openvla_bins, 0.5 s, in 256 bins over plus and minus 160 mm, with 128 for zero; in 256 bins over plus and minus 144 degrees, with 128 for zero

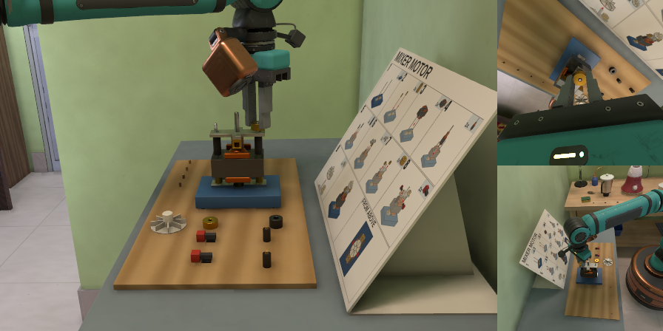R 16 -79 867, 3 94 34, 72 22 -66, 22. Camera 379, -3 -94 -34

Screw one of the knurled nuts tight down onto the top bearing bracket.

128 128 128 128 128 128 86
